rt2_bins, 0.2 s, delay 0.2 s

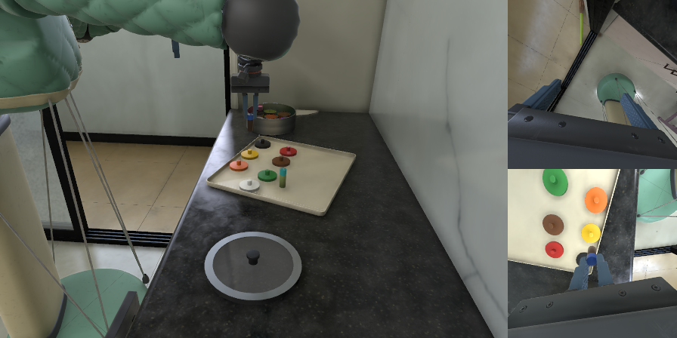R 642 -36 135, 0 0 -100, -97 25 0, 16. L 456 451 241, 0 0 -100, 0 -100 0, 110. Base. Camera 393 -1066 515, 22 85 -47, 97 -24 0

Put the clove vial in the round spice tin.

0 144 159 129 129 127 100 233 128 128 128 128 128 128 0 128 128 128
